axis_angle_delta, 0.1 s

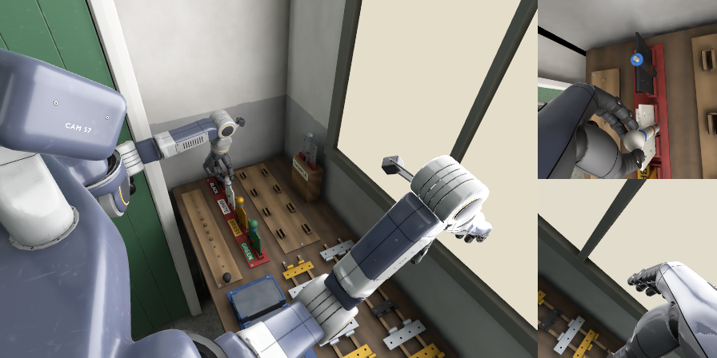R 582 -198 1259, 0 0 -100, 100 0 0, 96, tips 15 -12 123, 21 106 124, 4 106 125, -13 107 122, -28 104 102. L 469 470 991, 16 -38 -91, 37 -84 41, 20, tips 16 -27 124, 23 -63 125, 6 -60 125, -10 -40 63, -21 -39 57. Base. Camera 111 -338 1749, 42 63 -66, 83 -55 0

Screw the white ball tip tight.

right position: 0.0 0.0 0.0; thumb: 0.0 0.0 0.0
left position: 0.2 0.0 0.0; rotation: 0.00 0.00 -1.00 23.8; gripper: 0.4; thumb: 0.0 -0.8 -0.1; index: -0.1 0.5 -0.2; middle: 0.0 0.3 -0.1; ring: 0.0 0.0 -0.3; little: 0.1 0.0 -0.3
base: 0.0 0.0 0.0
